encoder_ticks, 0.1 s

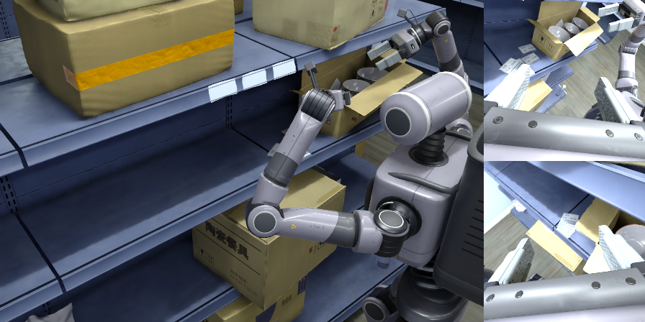R joints 118 69 -49 108 -64 90 21, 348 -263 331, 62 56 -55, 63 -77 -7, 94. L joints 96 37 -24 113 -74 85 36, 323 99 343, 33 -86 -39, -86 -44 24, 94. Torso joints 346. Camera -209 1159 941, 50 -65 -56, -79 -61 1
3390,2828,1485,3277,1321,3077,2282,94,3142,2472,1770,3337,1212,3015,2460,94,346

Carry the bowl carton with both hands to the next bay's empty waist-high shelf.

3362,2882,1500,3297,1359,3049,2269,94,3110,2463,1787,3319,1255,3004,2456,94,346
